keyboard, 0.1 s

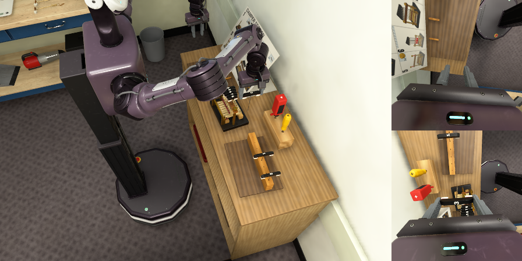R 186 907 772, 0 100 -1, -97 0 -23, 75. L -31 968 1239, 0 100 0, -95 0 -32, 33. Base. Camera 1229, -4 83 55, 100 4 0

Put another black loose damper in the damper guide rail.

R> a14 r1 w27 q1 x10
